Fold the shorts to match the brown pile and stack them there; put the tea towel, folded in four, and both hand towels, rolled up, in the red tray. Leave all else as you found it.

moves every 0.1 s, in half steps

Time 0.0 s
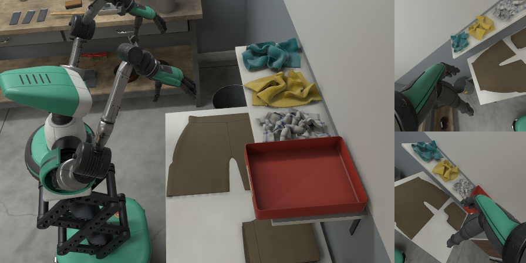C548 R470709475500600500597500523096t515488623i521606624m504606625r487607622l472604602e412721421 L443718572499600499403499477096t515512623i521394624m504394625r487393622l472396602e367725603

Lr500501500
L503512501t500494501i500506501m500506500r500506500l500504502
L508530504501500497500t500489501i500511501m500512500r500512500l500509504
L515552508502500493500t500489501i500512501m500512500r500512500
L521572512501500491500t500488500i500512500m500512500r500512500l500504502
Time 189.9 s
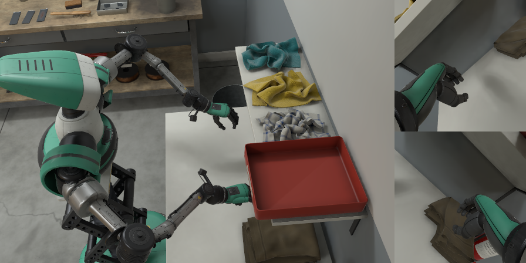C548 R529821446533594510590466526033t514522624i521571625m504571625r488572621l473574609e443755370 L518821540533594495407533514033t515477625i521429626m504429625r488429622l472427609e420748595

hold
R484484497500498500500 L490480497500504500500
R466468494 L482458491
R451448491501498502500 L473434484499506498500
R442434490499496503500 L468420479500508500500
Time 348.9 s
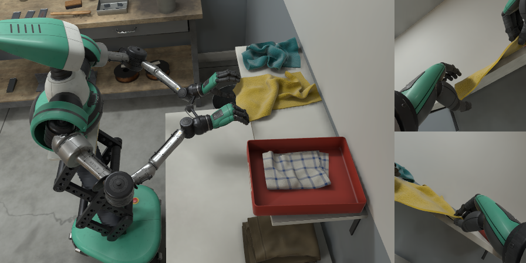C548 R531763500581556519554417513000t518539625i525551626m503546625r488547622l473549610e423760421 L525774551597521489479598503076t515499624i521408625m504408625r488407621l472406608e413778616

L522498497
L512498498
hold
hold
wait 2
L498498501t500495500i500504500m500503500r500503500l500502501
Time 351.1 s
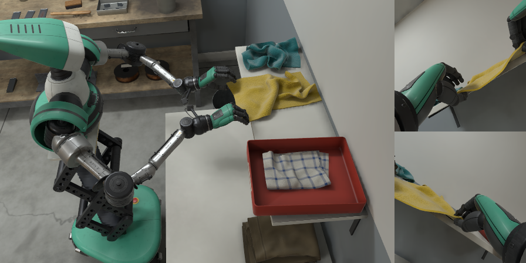C548 R531763500581556519554417513000t518539625i525551626m503546625r488547622l473549610e423761421 L522768551594532489468595504027t515474624i521432625m504432625r488432622l472430609e413774620

L498496501501500502500
hold
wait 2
L497500499t500495500i500506500m500504500r500505500l500505500
L497500499499500503500
L498500501t500495500i500506500m500504500r500505500l500505500
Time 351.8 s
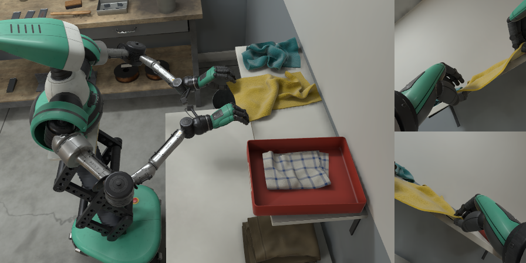C548 R531763500581556519554417513000t518539625i525551626m503546625r488547622l473549610e423761421 L522768550594533489467594504021t515472624i521436626m504434625r488435622l472433609e413774621

L498500501501500502500t500496500i500506500m500504500r500505500l500506500
L498502501501500504500t500496500i500506500m500504500r500505500l500505500
Li500506499m500504500r500505500l500506500
L498500501t499496500i500506499m500504500r500505500l500506500
L496500499501500502500t499496500i500505500m500504500r500505500l500506500
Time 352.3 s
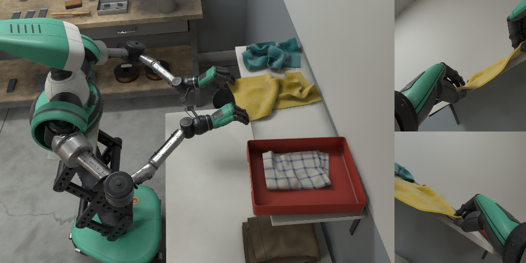C548 R531763500581556519554417513000t518539625i525551626m503546625r488547622l473549610e423761421 L521768551593535489465594504009t515466624i521444625m504440625r488442622l472441609e412774621

Lt500496500i500504500m500504500r500505500l500506500
L498500501501500502500t500496500i500504500m500505500r500505500l500506500
L498500501499500503500t500495500i500505499m500505500r500505500l501506500
L498500501499500503500t500494500i500505499m500505500r500505500
L498500501501500502500t500493500i500506499m500505500r500505500
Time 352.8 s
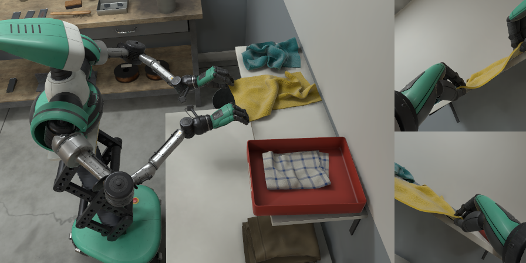C548 R531763500581556519554417513000t518539625i525551626m503546625r488547622l473549610e423761421 L521768551592537489463593504001t515463625i522448626m504446626r488449622l473450610e412773622

Lt500497499m500506500
Lm500507499
Lt500488497i499506498m501504498
Lt501479494i498508497m501504497
Lt502471490i498511495m501505496
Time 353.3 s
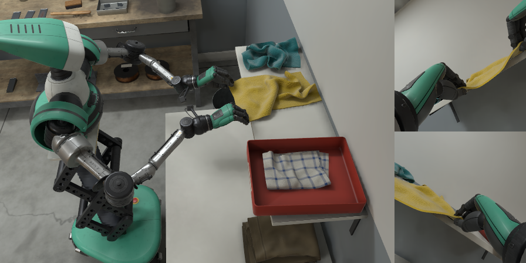C548 R531763500581556519554417513000t518539625i525551626m503546625r488547622l473549610e423761421 L520768551592538489462593504000t515464626i522450626m504448627r488453622l473451609e412773622

Lt502472490i498513495m501507496
hold
Lt502474490
L500498500
R494494500 L500490500501500504500
R487488500 L501478502501500508500
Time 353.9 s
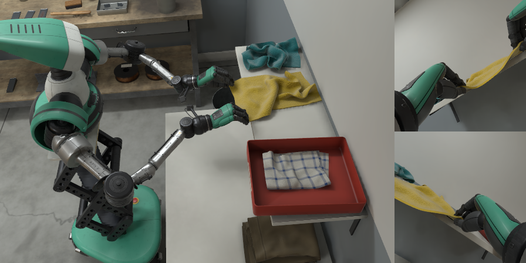C548 R530762500581556519554417513000t518539625i525551626m503546625r488547622l473549610e423760421 L521768551592539490461592505000t515462626i521449626m504447627r488453622l473451609e412773622

R478480499499500503500 L499462503501500515500
R472472499 L495452504503500520500e511454515
R470466500 L493444504503500522500e512444517
R472462499501500502500 L493442504504500524500
R475458500500500506500 L493442504503500522500
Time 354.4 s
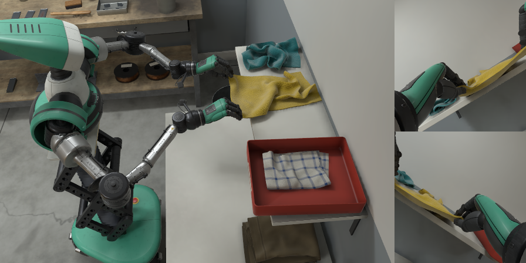C548 R523755499580557519555418513000t518539625i525551626m503546625r488547622l473549610e421756417 L519756552583554491446584506000t515462626i521449626m504447627r488453622l473451609e415761625

R477452501498500511500e501460491 L491442503503500520500
R480444505496500514500e507452496 L485440505502500518500
R484438508497500516500 L481438506501500516500
R482438508496500518500 L479440507501500516500
R482436508495500516500 L479440507501502516500e502450506
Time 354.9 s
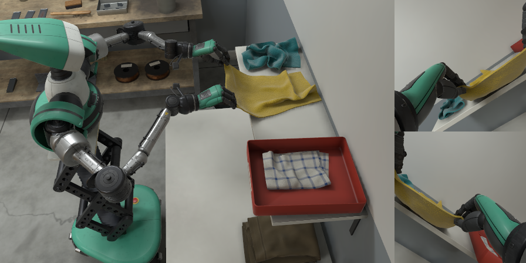C548 R518741501572567517566426516000t518539625i525551626m503546625r488547622l473549610e423745417 L515741553573567492433574507000t515462626i521449626m504447626r488453622l473451609e417749627

R480442509497500516500 L475446506501500516500e501452504
R475450508497500516500 L473454507504500518500e501462502
R468458506497500516500 L467460507503500516500e496466506
R461464509497500516500 L460464507501500516500
R453468510497500516500 L454468507501500516500
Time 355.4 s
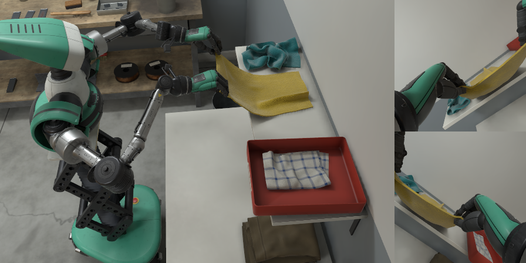C548 R510729503561578515576437518000t518539625i525551626m503546625r488547622l473549610e425736419 L507729555562578493423563509000t515462626i521449626m504447626r488453622l473451609e416739629

R448472509497500516500 L448472507503500516500
R454480507498500513500 L453480505502500512500m500508496
R463486504499500509500 L463486504501500510500
R480492503497500505500 L480494503
R494498500
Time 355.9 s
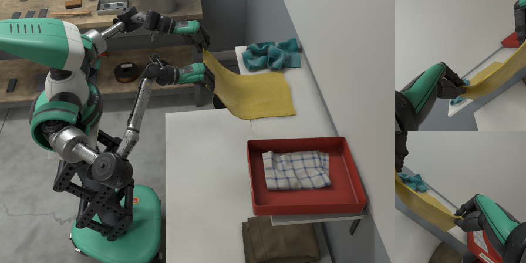C548 R499724504553584513581445520000t518539625i525551626m503546625r488547622l473549610e425732419 L496725556554584494417555510000t515462626i521448626m504447626r488453622l473451609e414735630

R500500500 L501500502
hold
hold
hold
hold
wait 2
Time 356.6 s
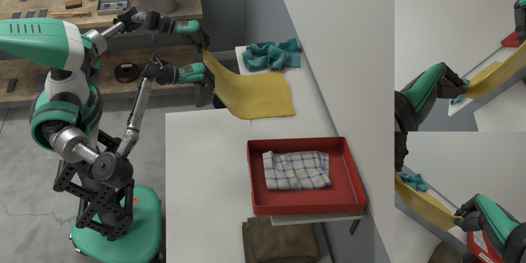C548 R499724504553584512581445520000t518539625i525551626m503546625r488547622l473549610e425732419 L496725557554584494417554510000t515462626i521448626m504447626r488453622l473451609e414735630

B494500500
B481500499
L491496499 B466500498
B455500498
B446500498
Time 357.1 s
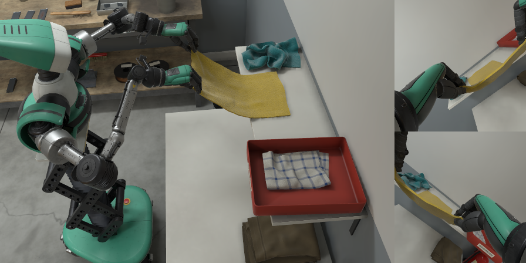C548 R484725502553584512582446520000t518539625i525551626m503546625r488547622l473549610e411732418 L481725555554584494417554510000t515462626i521448626m504447626r488453622l473451609e402735629

B442500498
B444500498
B450500498
R511504501501500502500 B460500498
B474500498
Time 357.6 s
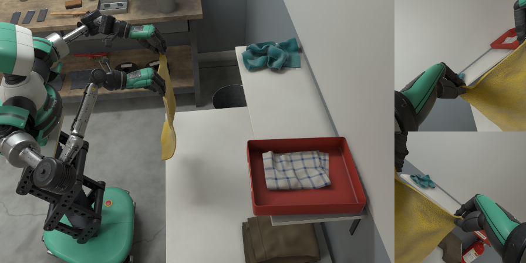C548 R455724500554584512581445519000t518539625i525551626m503546625r488547622l473549610e383732416 L453724552554584493417555511000t515462626i521449626m504447626r488453622l473451609e375735627

B488500499
hold
R515506501
hold
hold
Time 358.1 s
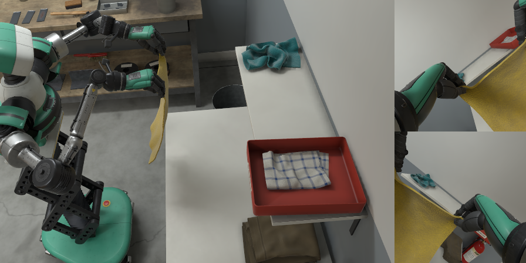C548 R456725499553584512582446519000t518539625i525551626m503546625r488547622l473549610e380732416 L454725552554584493417554511000t515462626i521448626m504447626r488453622l473451609e372735627

hold
hold
hold
hold
hold
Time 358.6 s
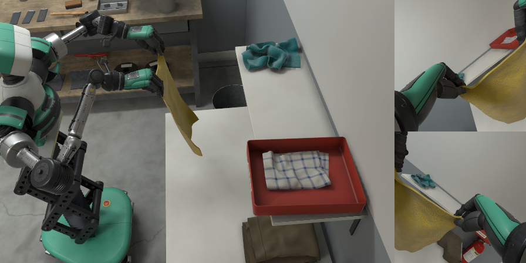C548 R455724499553584512582446519000t518539625i525551626m503546625r488547622l473549610e380732416 L453725552554584493417554511000t515462626i521448626m504447626r488453622l473451609e372735627

hold
hold
hold
hold
hold
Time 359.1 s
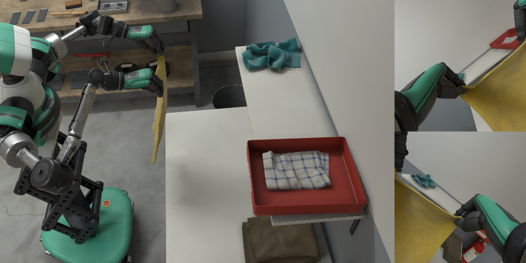C548 R455724499553584512582446519000t518539625i525551626m503546625r488547622l473549610e380732416 L453725552554584493417554511000t515462626i521449626m504447626r488453622l473451609e372735627

hold
hold
hold
hold
hold
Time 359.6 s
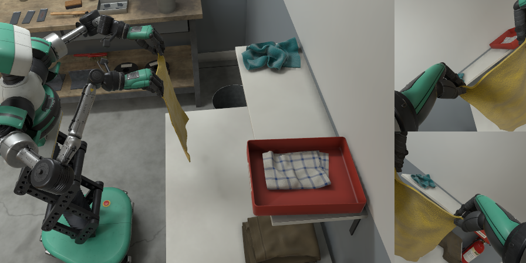C548 R455724499553584512582446519000t518539625i525551626m503546625r488547622l473549610e380732416 L453725552554584493417554511000t515462626i521448626m504447626r488453622l473451609e372735627

hold
hold
hold
hold
hold
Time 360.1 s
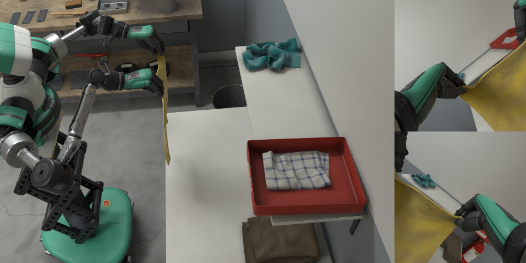C548 R455724499553584512582446519000t518539625i525551626m503546625r488547622l473549610e380732416 L453725552554584493417554511000t515462626i521448626m504447626r488453622l473451609e372735627

hold
hold
hold
hold
hold
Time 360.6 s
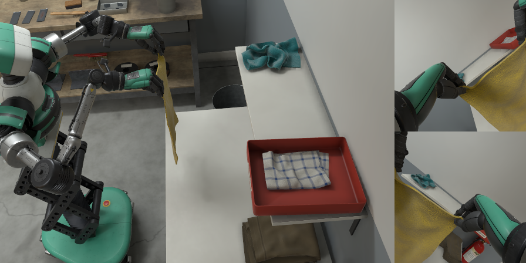C548 R455724499553584512582446519000t518539625i525551626m503546625r488547622l473549610e380732416 L453725552554584493417554511000t515462626i521449626m504447626r488453622l473451609e372735627

hold
hold
hold
hold
hold
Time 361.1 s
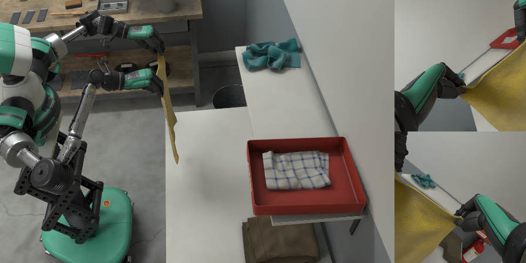C548 R455724499553584512582446519000t518539625i525551626m503546625r488547622l473549610e380732416 L453725552554584493417554511000t515462626i521449626m504447626r488453622l473451609e372735627

hold
hold
hold
hold
hold
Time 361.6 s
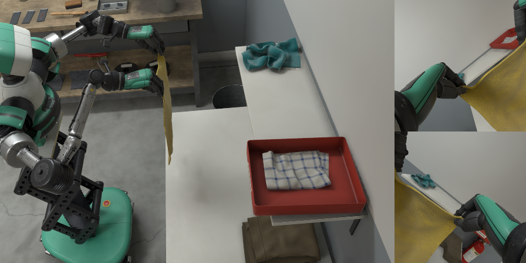C548 R455724499553584512582446519000t518539625i525551626m503546625r488547622l473549610e380732416 L453725552554584493417554511000t515462626i521449626m504447626r488453622l473451609e372735627

hold
hold
hold
hold
hold
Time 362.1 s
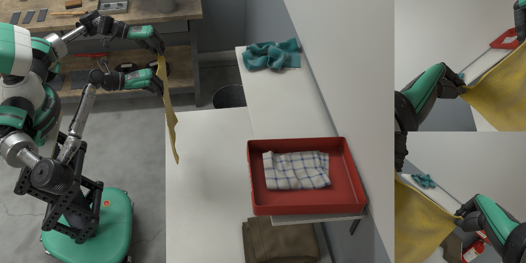C548 R455724499553584512582446519000t518539625i525551626m503546625r488547622l473549610e380732416 L453725552554584493417554511000t515462626i521449626m504447626r488453622l473451609e372735627

hold
hold
hold
hold
hold
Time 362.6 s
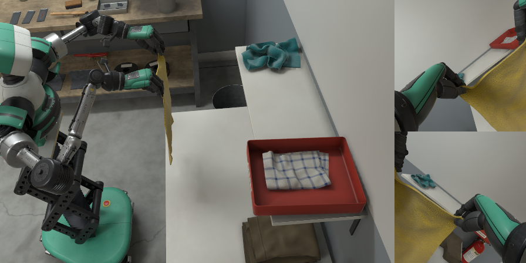C548 R455724499553584512582446519000t518539625i525551626m503546625r488547622l473549610e380732416 L453725552554584493417554511000t515462626i521449626m504447626r488453622l473451609e372735627

hold
hold
hold
hold
hold
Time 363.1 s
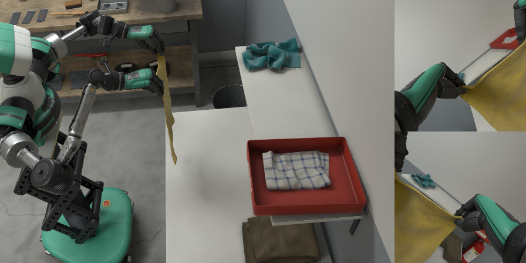C548 R455724499553584512582446519000t518539625i525551626m503546625r488547622l473549610e380732416 L453725552554584493417554511000t515462626i521449626m504447626r488453622l473451609e372735627

hold
hold
hold
hold
hold
